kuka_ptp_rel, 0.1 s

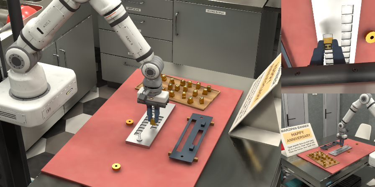R joints -9 37 108 0 34 -84, 570 76 945, 1 0 -100, -100 -5 -1, 15. Torso joints 587. Base. Camera 1153 -1273 1982, -36 77 -53, 91 41 -2

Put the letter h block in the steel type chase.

PTP_REL {A1 -0.06, A2 0.34, A3 0.10, A4 -0.01, A5 -0.44, A6 0.07}
GRIP(9.7)
